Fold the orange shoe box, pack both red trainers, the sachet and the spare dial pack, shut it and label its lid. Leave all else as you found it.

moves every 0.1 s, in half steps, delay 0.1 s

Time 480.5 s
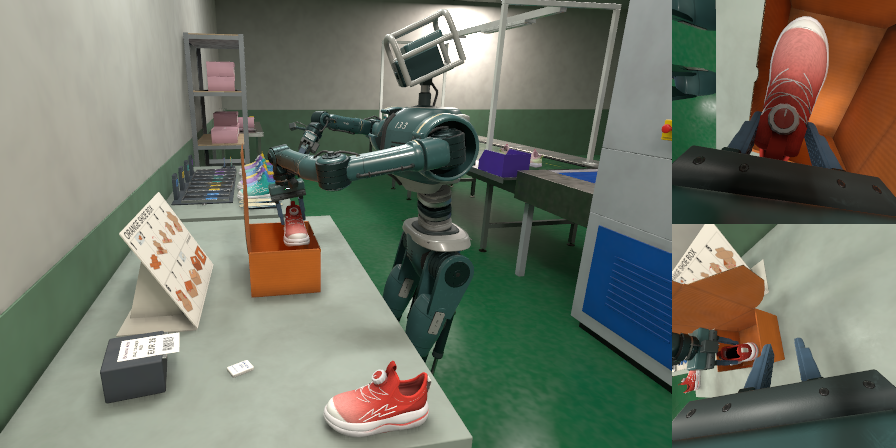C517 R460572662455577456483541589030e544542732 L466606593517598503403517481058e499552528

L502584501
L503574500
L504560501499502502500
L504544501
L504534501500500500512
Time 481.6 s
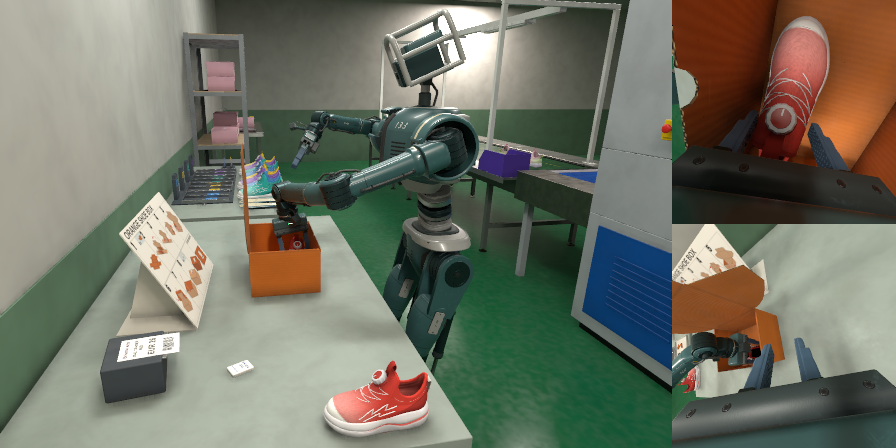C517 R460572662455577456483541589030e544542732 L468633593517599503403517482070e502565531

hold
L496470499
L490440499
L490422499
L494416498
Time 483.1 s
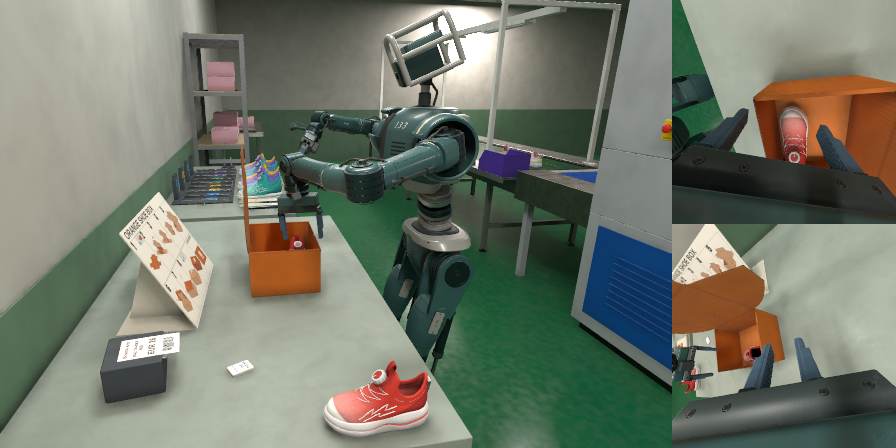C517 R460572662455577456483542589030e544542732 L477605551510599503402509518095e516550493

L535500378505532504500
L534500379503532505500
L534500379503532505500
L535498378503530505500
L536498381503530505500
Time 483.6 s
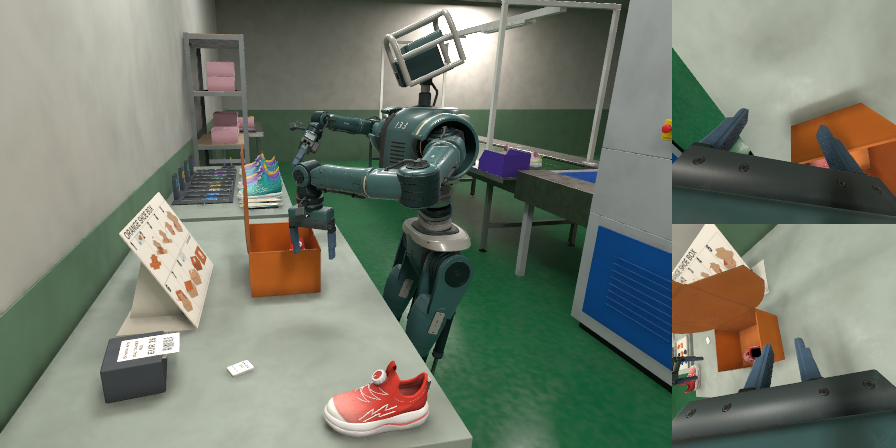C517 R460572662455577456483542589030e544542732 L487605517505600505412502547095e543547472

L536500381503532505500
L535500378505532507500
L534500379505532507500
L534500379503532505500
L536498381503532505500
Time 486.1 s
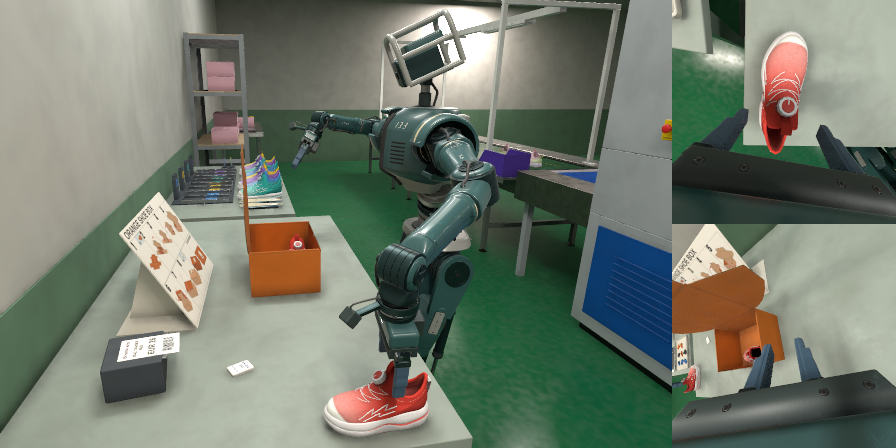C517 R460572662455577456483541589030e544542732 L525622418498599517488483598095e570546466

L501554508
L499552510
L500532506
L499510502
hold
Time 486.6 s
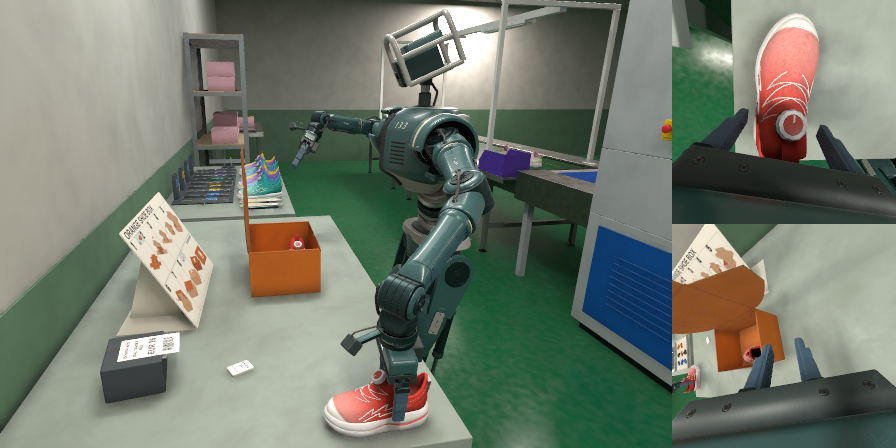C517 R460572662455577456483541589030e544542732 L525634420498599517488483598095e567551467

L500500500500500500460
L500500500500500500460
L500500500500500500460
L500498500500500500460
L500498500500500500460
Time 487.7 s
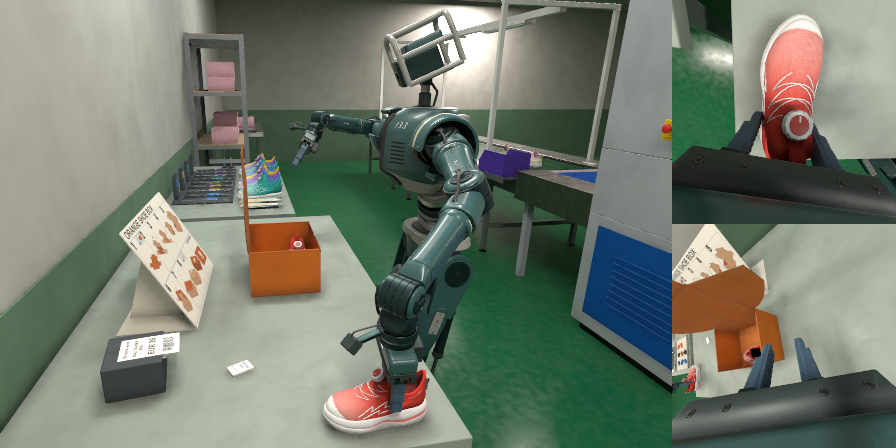C517 R460572662455577456483541589030e544542732 L525633420498599517489483598060e567551467

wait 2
L500466500
L500430500
L500414500
L499416502
L497418500
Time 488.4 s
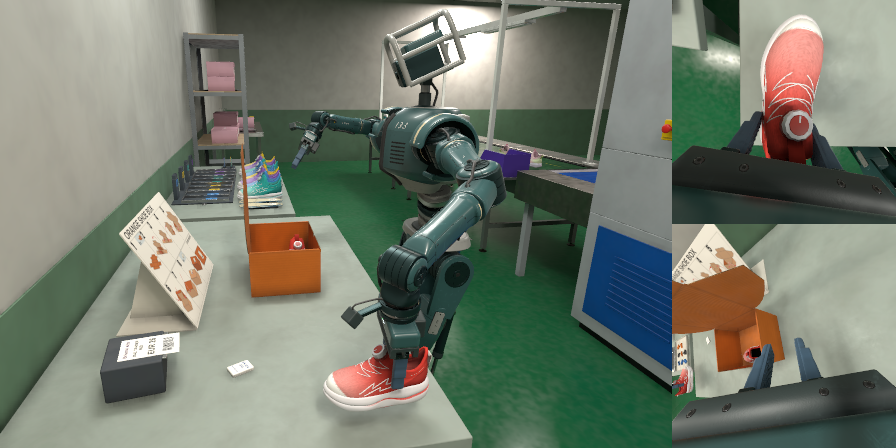C517 R460572662455577456483541589030e544542732 L525619420498599516489483598059e573545466

L500420500
L500418500
L498420506500498500500
L485430530500492500500
L472444555500484500500
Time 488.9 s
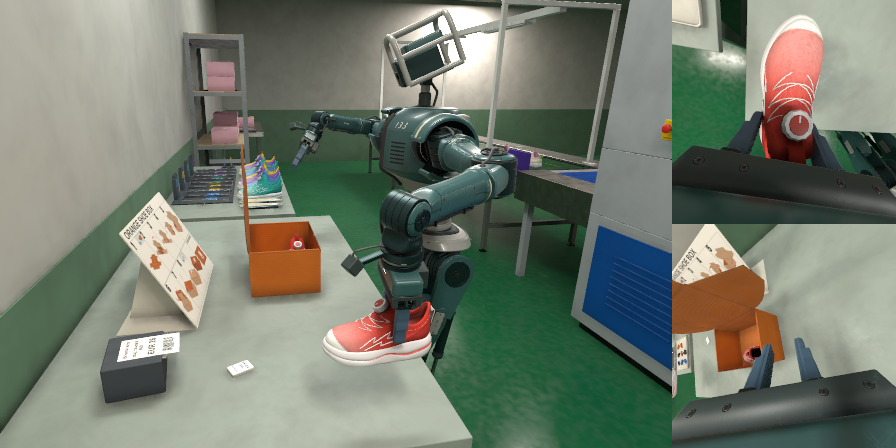C517 R460572662455577456483541589030e544542732 L524597421498599516487483598059e578540465

L460468581500478500500
L453490596502474501500
L449500604502472501500
L448502605502470501500
L449502606502470501500
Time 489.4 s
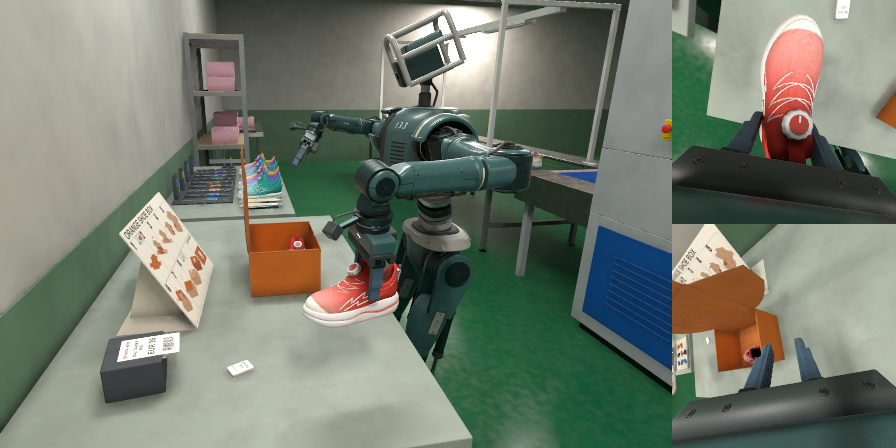C517 R460572662455577456483541589030e544542732 L513591445494599515466484593059e585537466

L449502606502470501500
L448502605502470501500
L448502605502470501500
L449502604500470500500
L449502604500470500500e449508496
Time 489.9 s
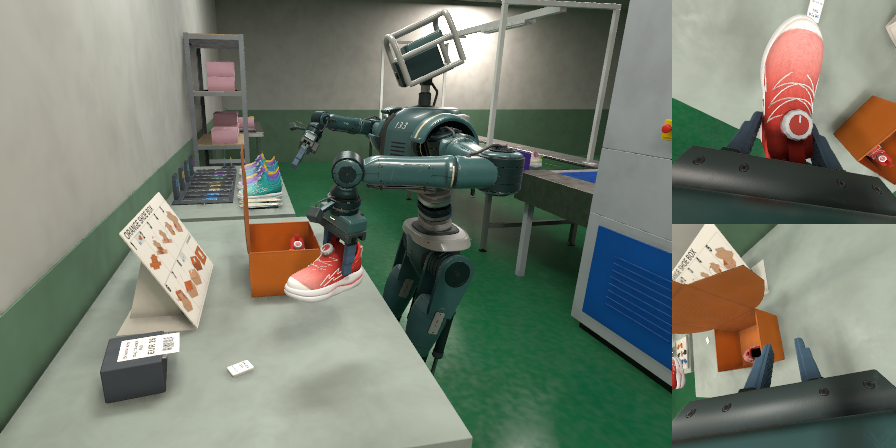C517 R460572662455577456483541589030e544542732 L499592474490599513441483579059e581539466

L448502605502470501500e442506498
L448500605502470501500e429508503
L449500606500470500500
L450500605500470500500
L449500604502470501500
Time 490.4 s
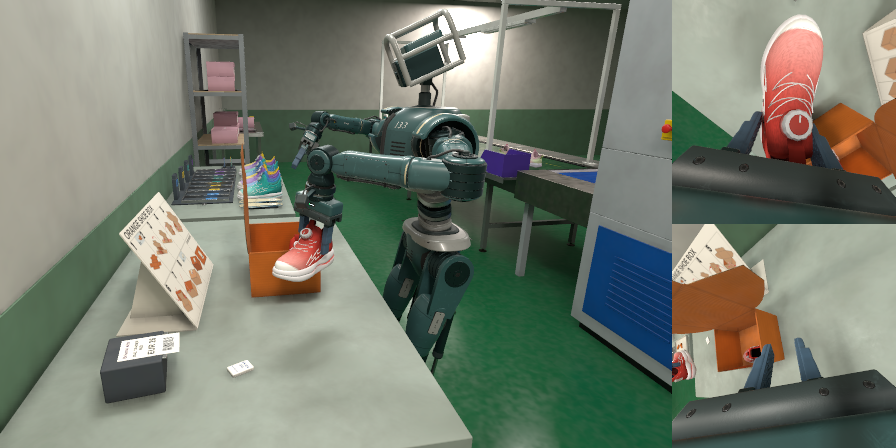C517 R460572662455577456483541589030e544542732 L485592503487599510421484559059e563542466

L449500604502472501500
L449500604500472503500
L450502605499470502500
L452502603500470500500e405502553
L450500602502470501500
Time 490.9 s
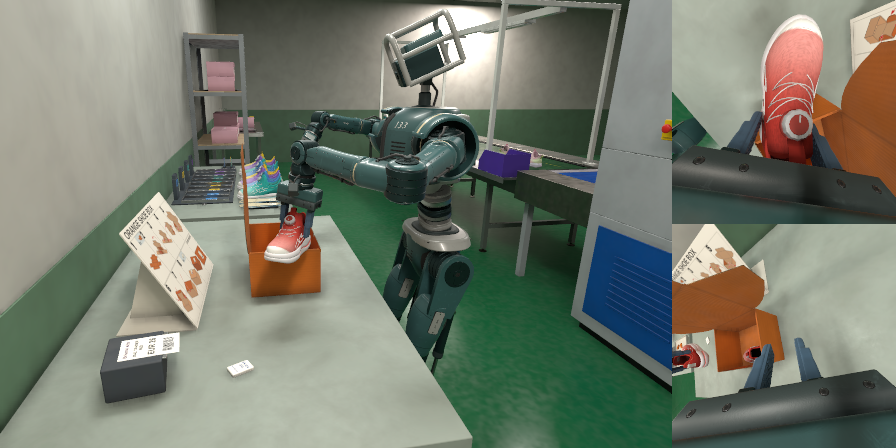C517 R460572662455577456483541590030e544542732 L471593532485599506408484535059e536546475

L449498604502470501500
L450500605500470500500
L450502605499470502500
L452502603500472503500
L450500602502472501500
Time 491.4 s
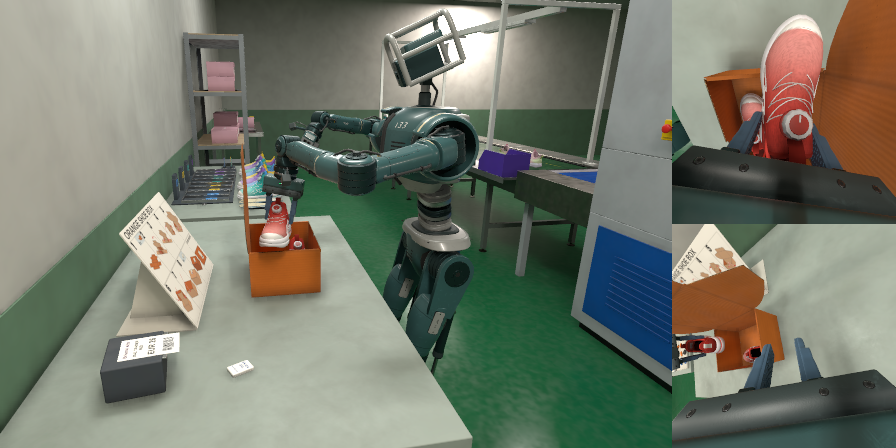C517 R460572662455577456483541590030e544542732 L457593561484599501402484508059e512546497

L450498602502470501500
L450500602500472503500
L454500597500474503500
L471500559499484502500
L490498518500494500500
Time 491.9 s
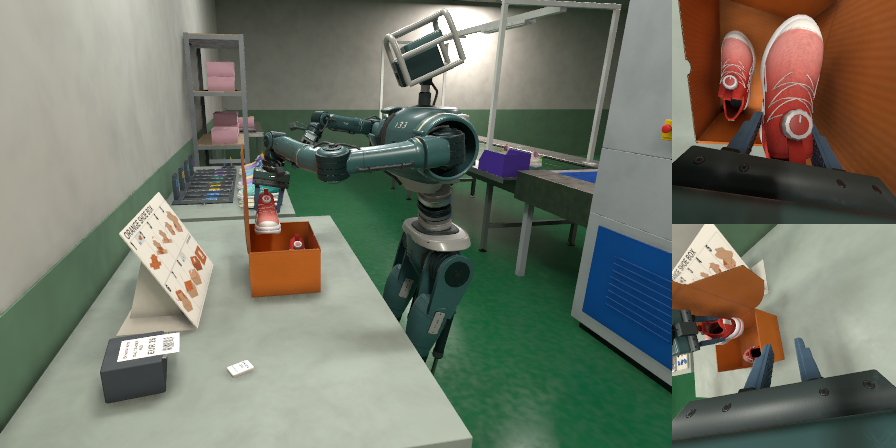C517 R460572662455577456483541590030e544542732 L445593588484599497403483482059e498546527

hold
L500500497502500501500
hold
hold
L499500507500502500500
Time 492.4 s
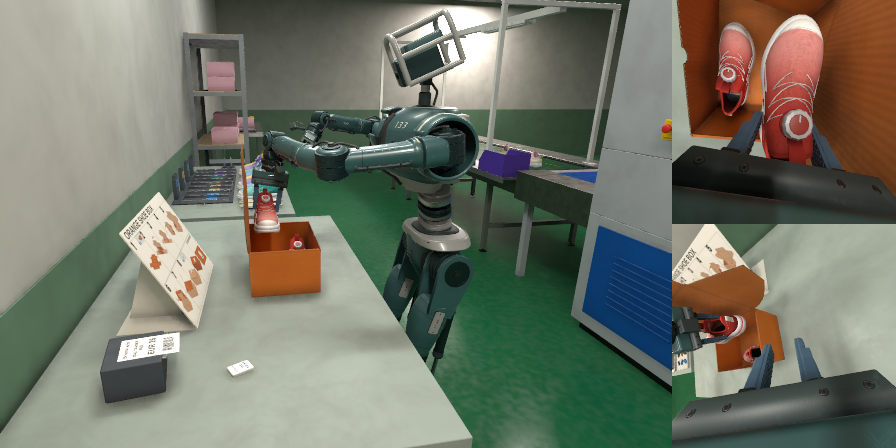C517 R460572662455577456483541589030e544542732 L444593589483599497403483481059e498545530

L497506513
L497536510499502502500
L497570503
L498588499
L498590499
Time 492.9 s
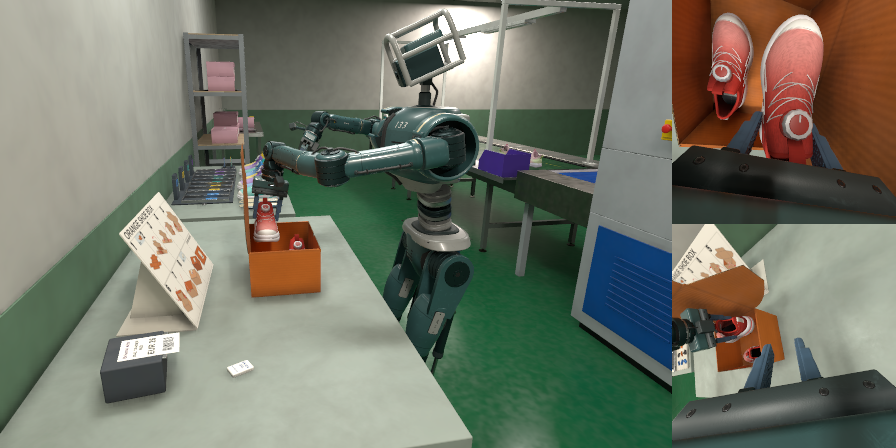C517 R460572662455577456483541589030e544542732 L444604591483598497403482483059e498549532

L499588502
L499584502
L500574500
L498560499
L496546499500500500500
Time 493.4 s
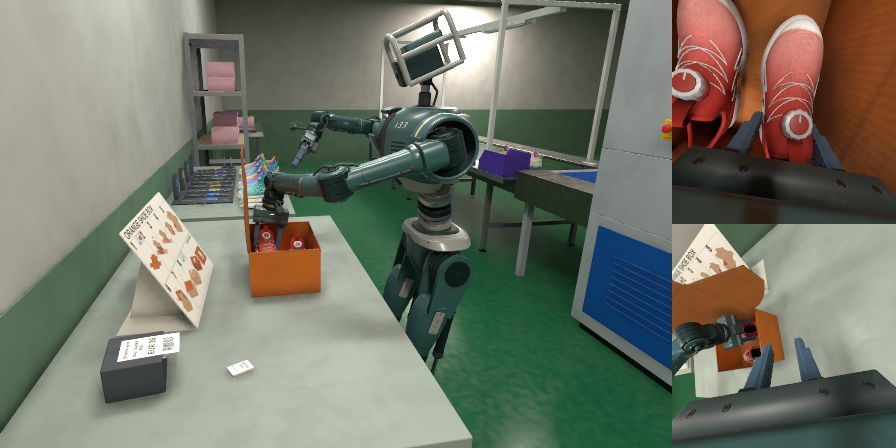C517 R460572662455577456483541589030e544542732 L443626591483598497403482482059e500561535

L494534498500500500512
L496518499
L500506500
hold
hold
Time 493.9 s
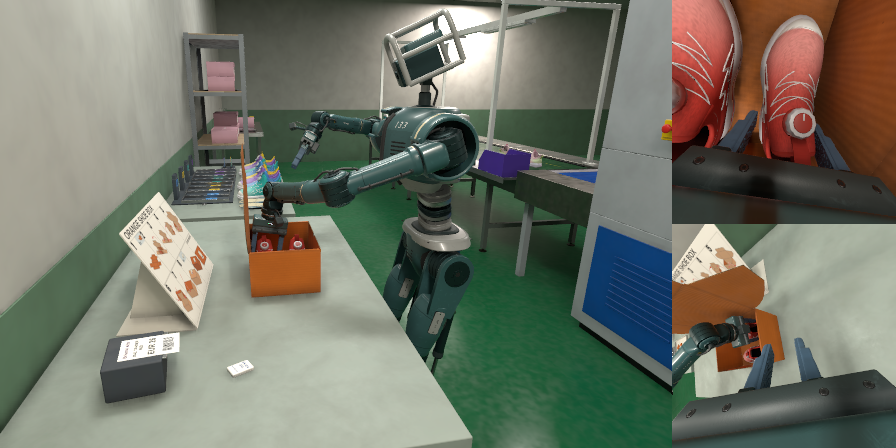C517 R460572662455577456483541589030e544542732 L442633590483598497403482482071e501564537

hold
L504470501
L509440502
L507420501
L504416501
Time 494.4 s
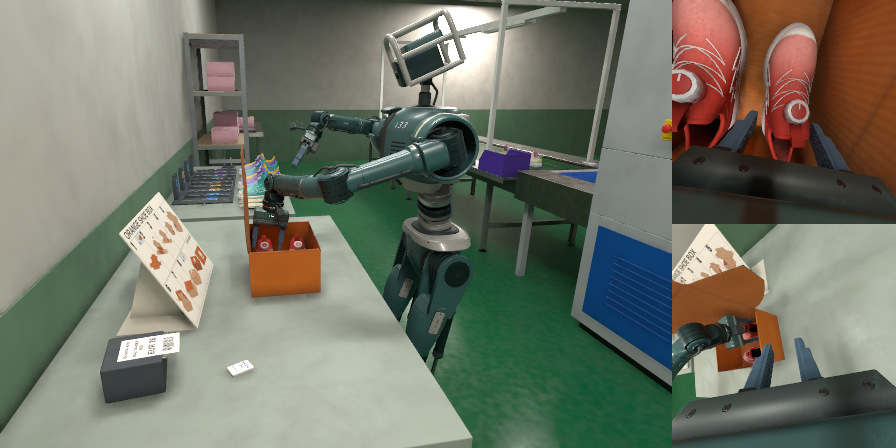C517 R460572662455577456483541589030e544542732 L444624591482598497403482482071e500561535

L502412501
L504414495498504499492
L513436469494528498500
L525460440491552495500e510466430
L529472425490562494500e517470418
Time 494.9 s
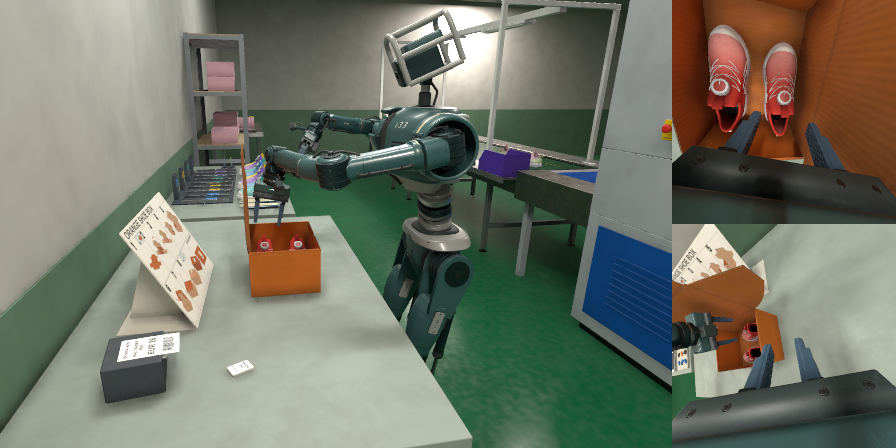C517 R460572662455577456483542589030e544542732 L446603586483598497402483497063e499551529

L529472425488564495500e521480426
L532472428488564495500e525482430
L532472428488564495500e529478432
L532472425488564495500e534474429
Re500502500 L529472425488564495500e536476433
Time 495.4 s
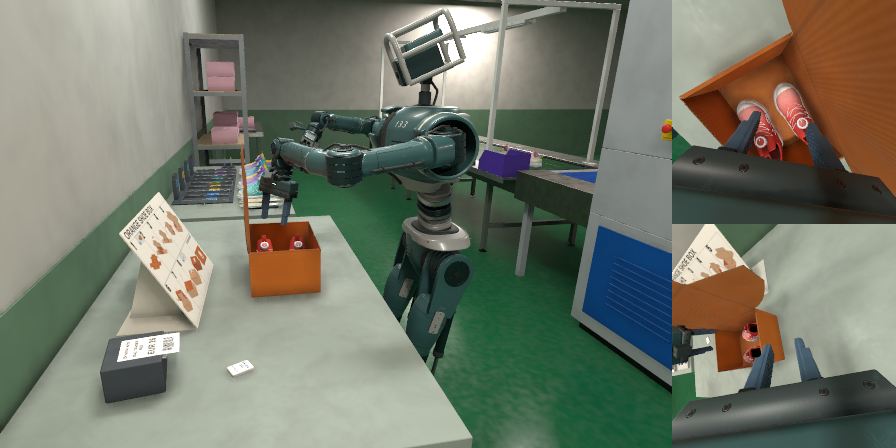C517 R460572662455577456483541589030e544542732 L454595566484599496418489556063e505544508

L531472427488564495500
L530470428488564495500
L531472427488564495500
L529470425488564495500
L529472425488564495500
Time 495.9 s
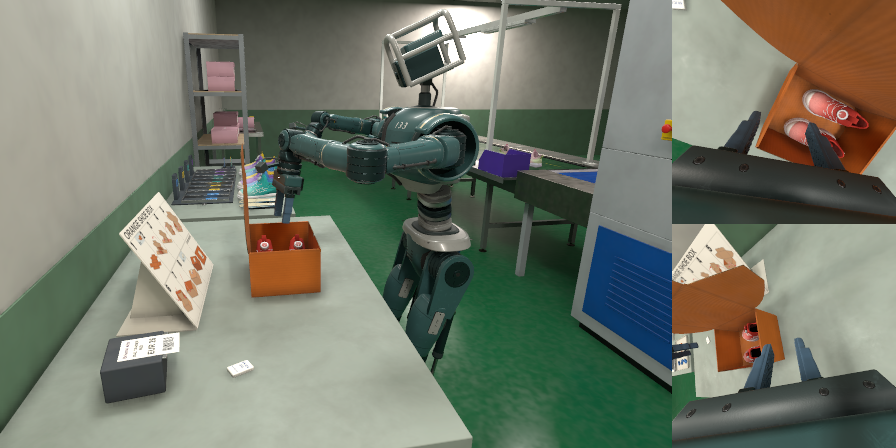C517 R460572662455577456483541589030e544542732 L463588545484599495465499594063e517538490

L531472427488564495500
L531472427488566495500
L530470428488564495500
L530472428488564495500
L531474429487564494500
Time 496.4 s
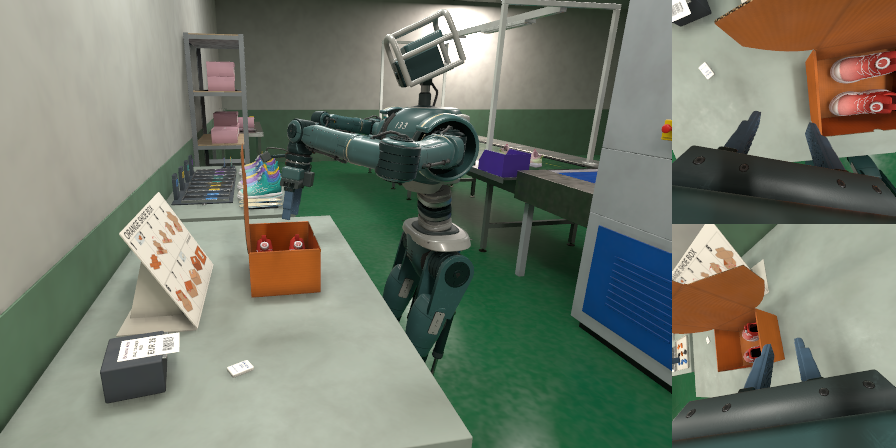C517 R460572662455577456483541589030e544542732 L471579525484599494525510596063e532535477

L530472431488564492500
L526472433490564494500
L520476433490564494500
L513480435488564492500
L499486436488566492500
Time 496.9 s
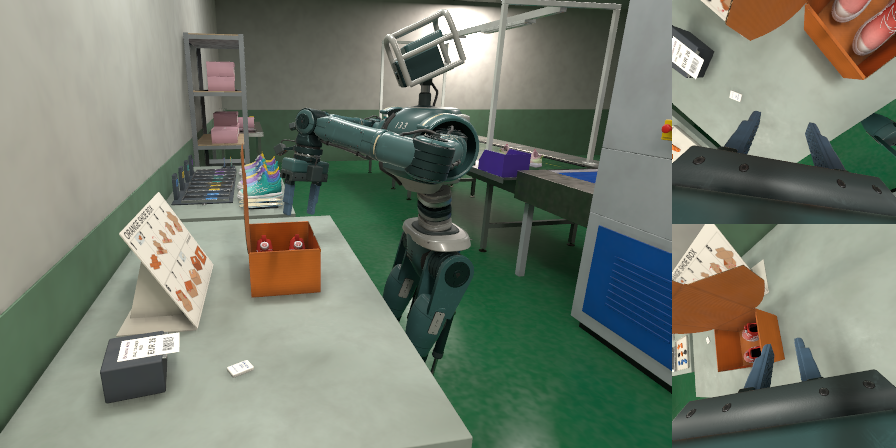C517 R460572662455577456483541589030e544542732 L478572506485599493576516563063e547533470

L485490437490564494500e514492496
L472496434490564494500
L462498436490564494500
L457500437490566494500
L455500436490566494500
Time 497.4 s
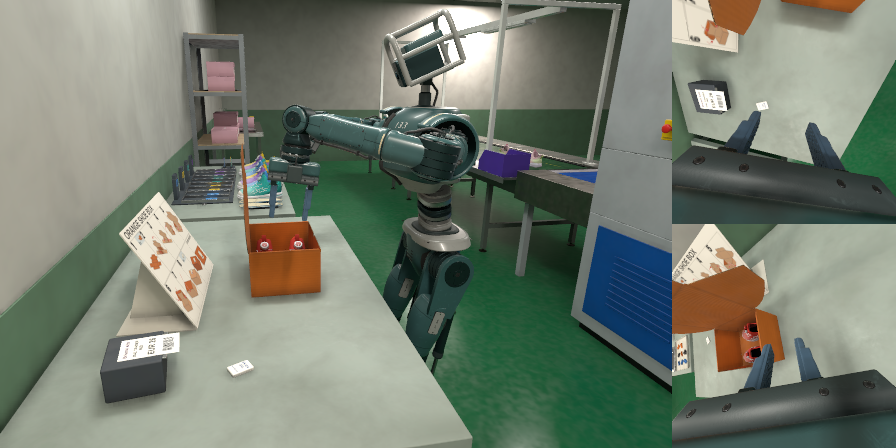C517 R460572662455577456483541589030e544542732 L471570489486599492599514506063e549532469

L457504437487566494500
L455512438487564494500
L454526440490564494500
L452544439490566494500
L451566437490566494500
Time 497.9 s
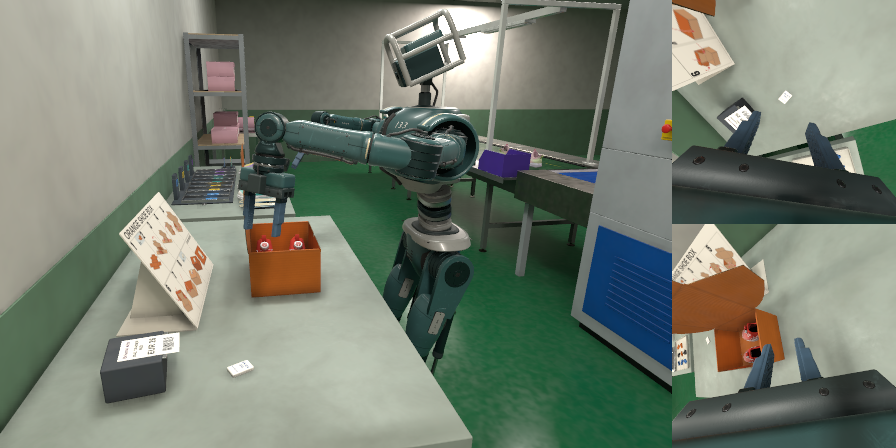C517 R460572662455577456483541589030e544542732 L459574471486599491584507447063e542533472

L454574443490560494500
L472550465493538496500
L491518489
hold
hold
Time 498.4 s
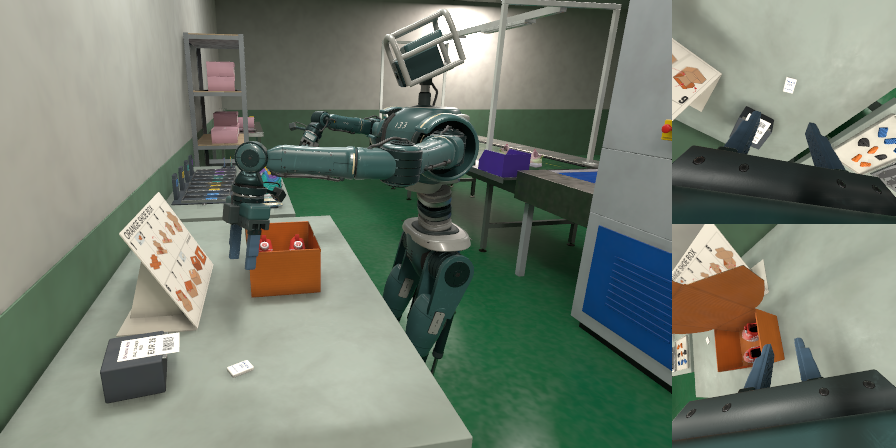C517 R460572662455577456483541589030e544542732 L451586462486599490561500421063e533537477

hold
R500508500e498510499 L498508499e500502500
R500520500e498522499 L500520500e500514500
R500530500e500532500 L499532502e500530500
R500542500e500536500 L500542500e500538500
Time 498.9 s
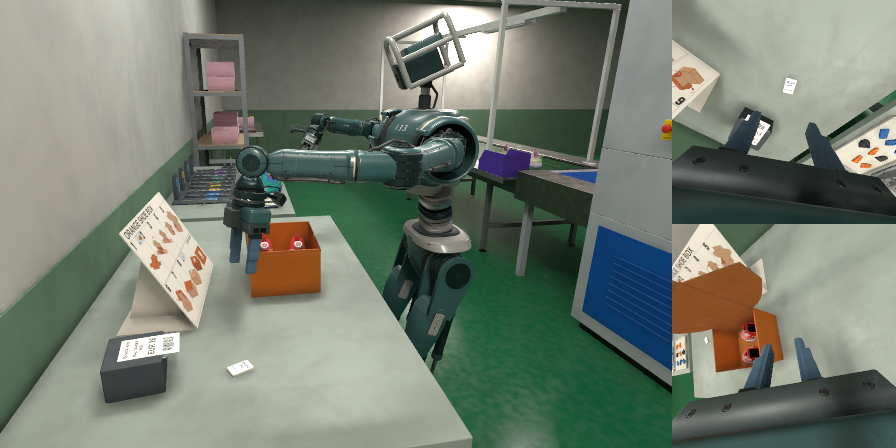C517 R460575662455577456483541589030e544544732 L451589462486598489561500421063e533538477

R500552500e502542501 L500552500e500546500
R500550500e500544500 L500548500e500548500
R500546500e500546500 L500546500e500546500
R500546500e500546500 L500546500e500544500
R500544500e500546500 L500544500e500544500
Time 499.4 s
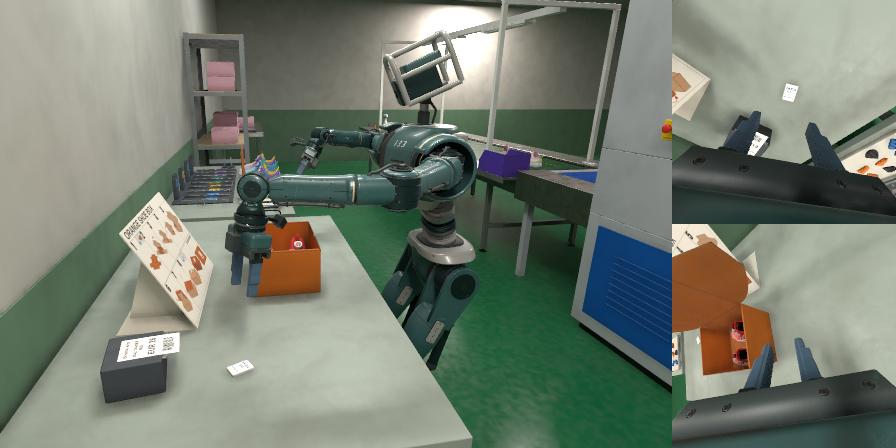C517 R460589662455577456483541589030e544556732 L451603462486598490561500421063e533550477

R500542500e500544500 L500544500e500544500
R500540500e500542500 L500540500e500542500
R500542500e500542500 L500540500e500542500
R500540500e500540500 L500540500e500540500
R500538500e500538500 L500538500e500538500
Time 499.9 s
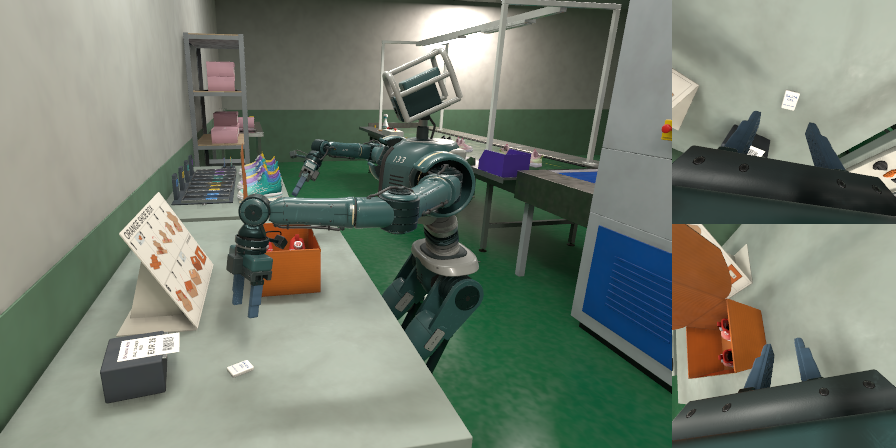C517 R460600662455577456483541589030e544568732 L451614462486598489561500421063e533562477

R500538500e500538500 L500538500e500538500
R500530500e498538499 L500530500e500536500
R500520500e497532500 L500520500e500528500
hold
hold
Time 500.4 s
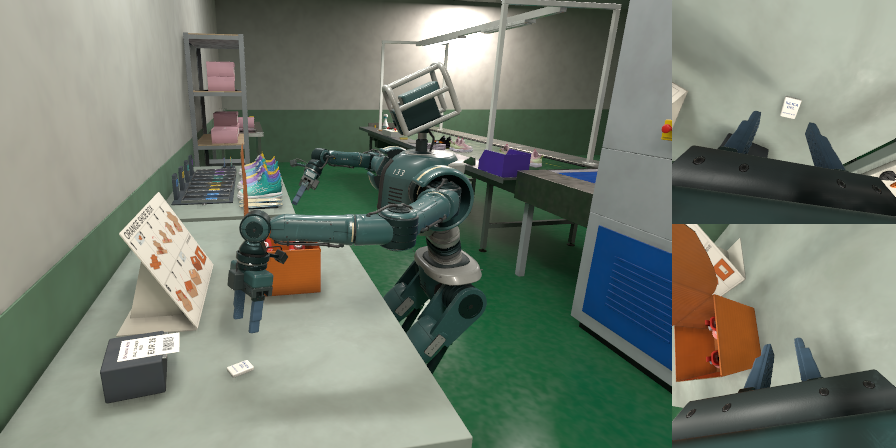C517 R460608662455577456483541589030e544578732 L451623462486598489561500421063e533572477

hold
hold
hold
L495536485500502500500
L489570470
L487578468
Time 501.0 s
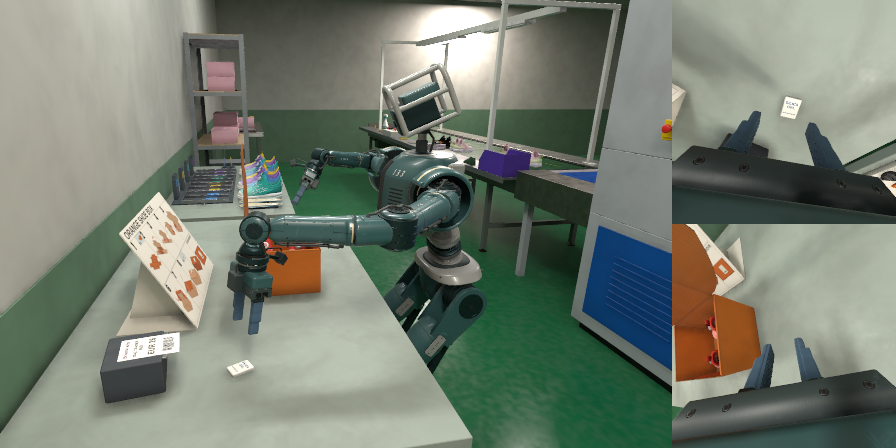C517 R460608662455577456483541589030e544578732 L451625460486598490561500420063e533573477

L489566475500502500500
L493552484
L493542489
L494536495
L495534496
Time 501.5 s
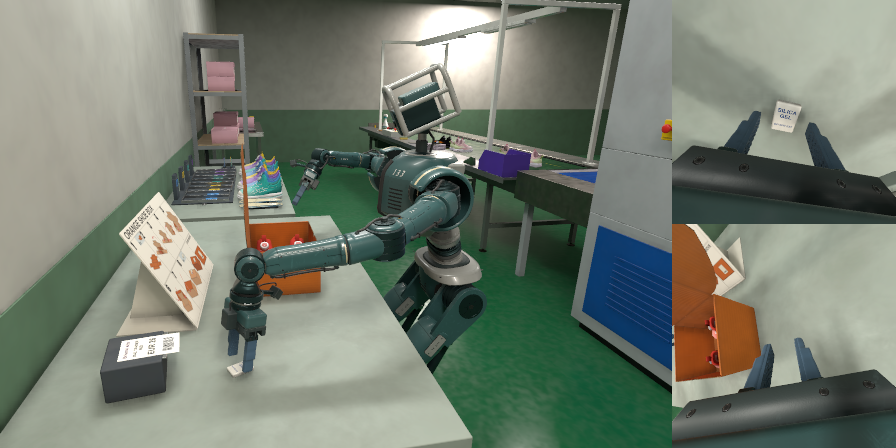C517 R460608662455577456483541589030e544578732 L448642454486599490560500420063e527580481

L497520497
hold
L498510499498500499460
L498510499498500499460
L501510496498498499461
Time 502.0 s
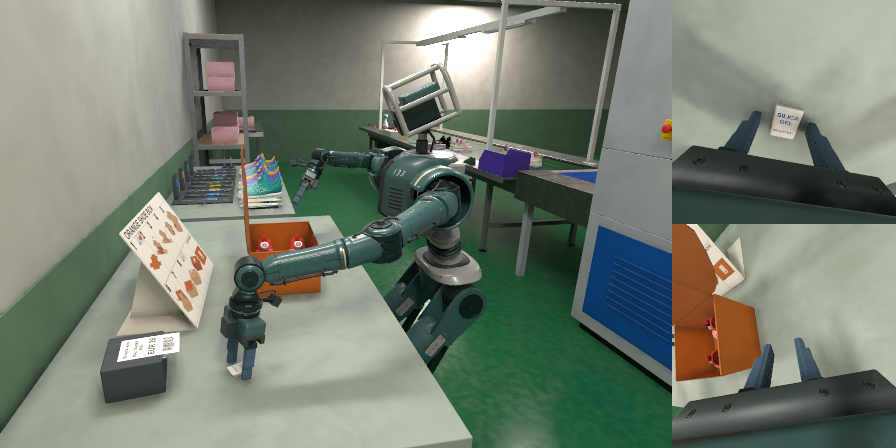C517 R461608662454577456483541589030e544578732 L447645454486599491559501420060e526582482

hold
hold
L503510497
hold
L503510497498500499500
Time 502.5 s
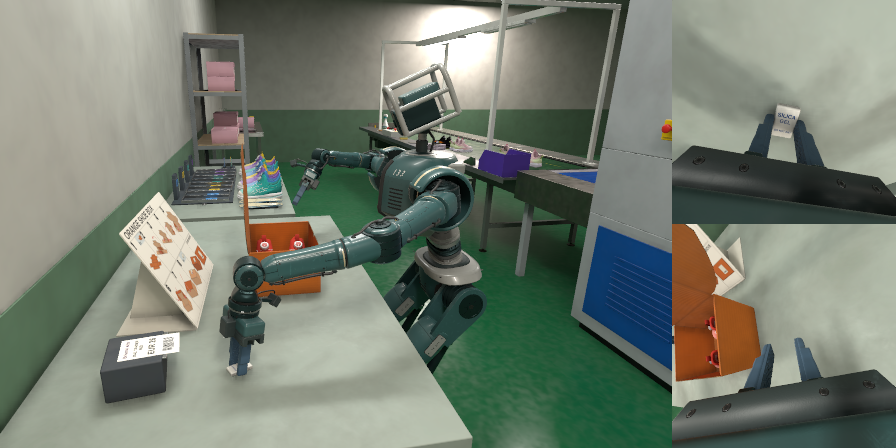C517 R460608662455577456483541589030e544578732 L447645454486598490560501420028e526582483

hold
hold
L507476498498500499490
L510442501
L508420506
L509418511501496498500
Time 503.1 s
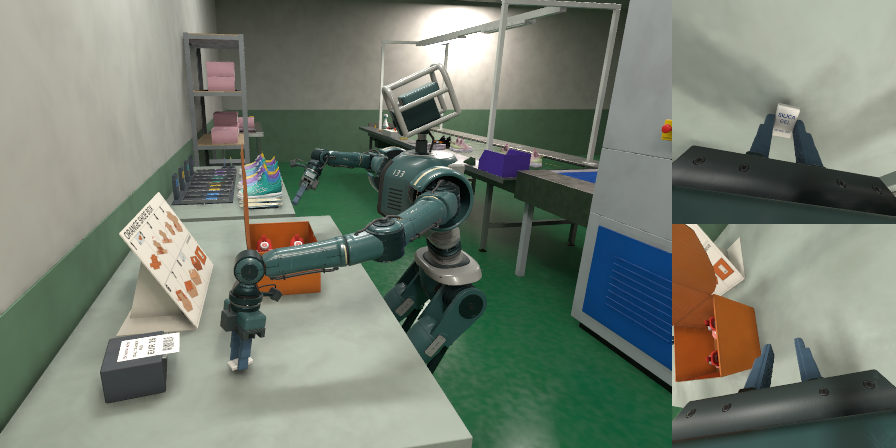C517 R460608662455577456483541589030e544578732 L448639454486598489560500420027e528579480

R500500500 L516412524501488498500
L527408539501480498500
L536408554501474498500
L539416562501470498500
L546430573501466498500
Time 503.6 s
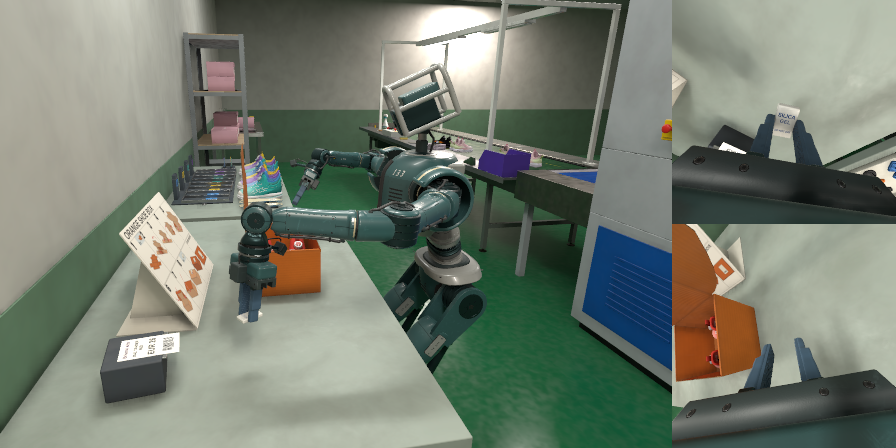C517 R460608662455577456483541589030e544578732 L454615463488599488570500428027e535570476

L554446582504464498500
L558464589504466498500
L560480596501466498500
L556490600501466498500e511490496
L551492604501466498500
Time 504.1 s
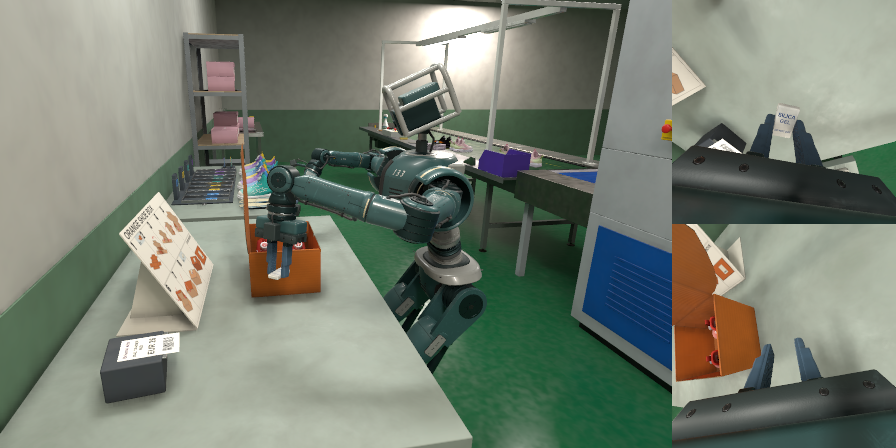C517 R460608662455577456483541589030e544578732 L469602485492599486589500454027e543566472

L539496609501468498500
L523498612501468498500e461480522
L505500615501470498500e443466536
L491500616500474500500e437454546
L481500615500474500500e431460557
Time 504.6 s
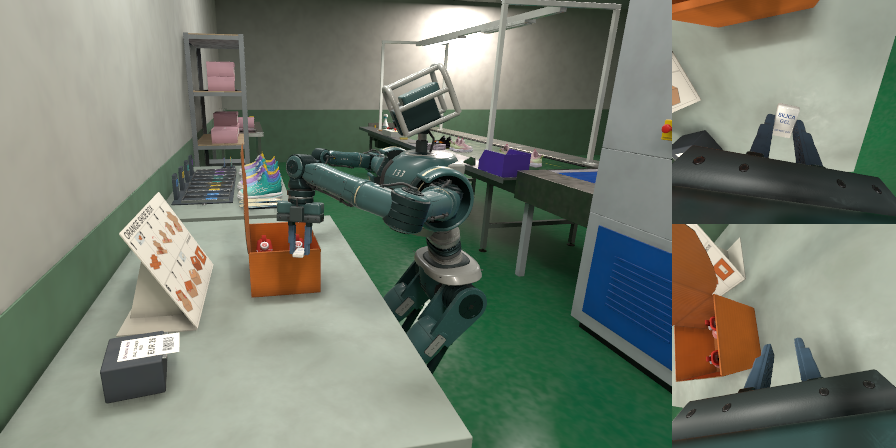C517 R460608662455577456483541589030e544578732 L477600514498599484599500483027e536561476

L478500612500474500500e426474566
L475500610500476500500e426484571
L475500610499476502500e431486578
L475500613500476503500e436486585
L476500606502478501500e452470585
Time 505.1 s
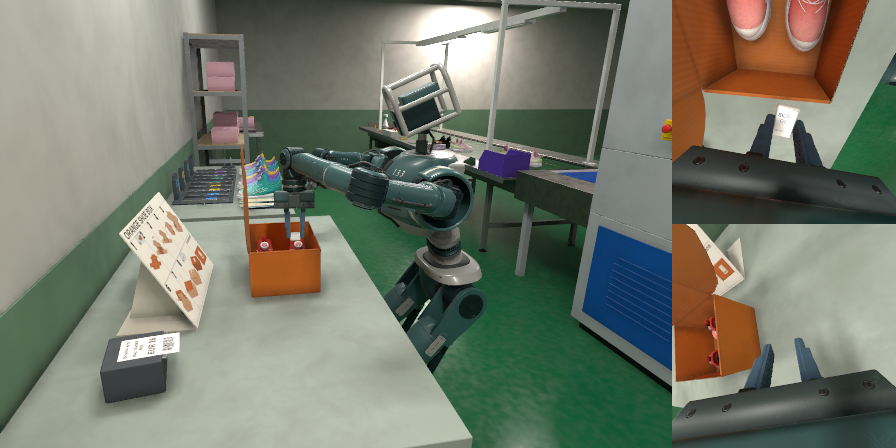C517 R460608662455577456483541590030e544578732 L471600545502598483600499507027e516553495

L485500564500486500500e476472556
hold
hold
hold
hold
